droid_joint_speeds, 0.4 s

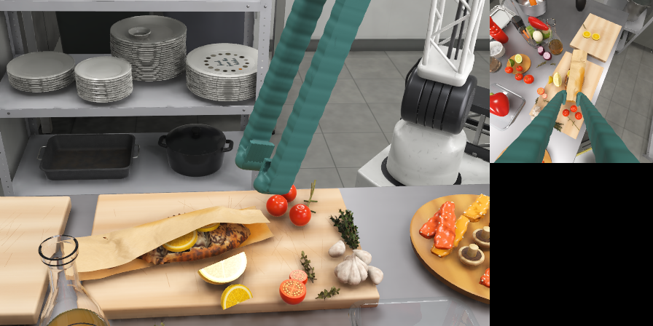R joints -10 10 94 -13 61 41, 848 61 130, 29 -15 -95, -44 -90 1, 34. Torso joints 190. Camera 1387 453 573, -65 -52 -55, -64 77 4

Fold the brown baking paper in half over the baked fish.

[-0.01, -0.01, 0.00, -0.01, 0.00, 0.02, 0.77, 0.000]
